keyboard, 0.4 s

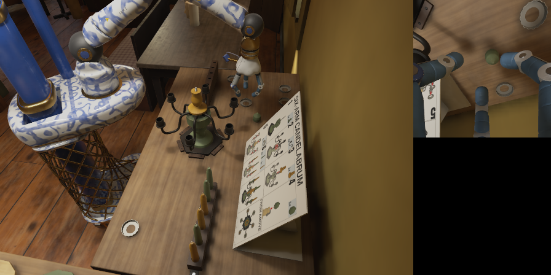R 119 637 843, -2 100 0, 89 2 46, 49, tips 0 -33 146, 28 16 146, -28 16 147. Base. Camera 1551, -4 72 69, 100 5 0

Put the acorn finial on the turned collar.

> d42 f65 s4 i1 q14
